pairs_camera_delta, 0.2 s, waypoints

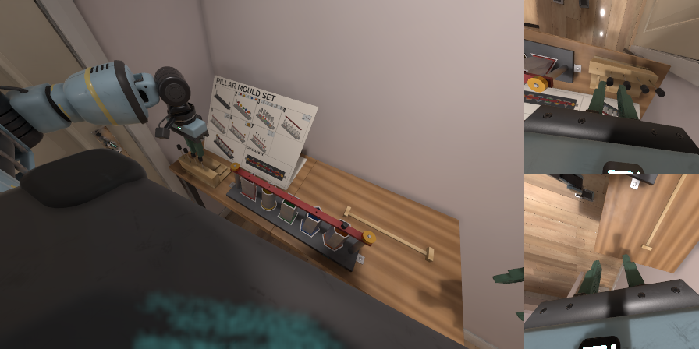R 407 194 282, 0 63 77, 6 -77 63, 38. L -213 -76 583, 0 63 77, -84 -43 34, 22. Base. Head 28 51. Camera 552, 0 -63 -77

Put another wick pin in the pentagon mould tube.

R: position x=+0 y=+0 z=+0 | L: position x=+1 y=+13 z=+13 rotation rx=-0.1 ry=+0.0 rz=+0.0 | base forward=+0 left=+0 turn_left=+0.0 | head pan=-0.1 tilt=+0.0
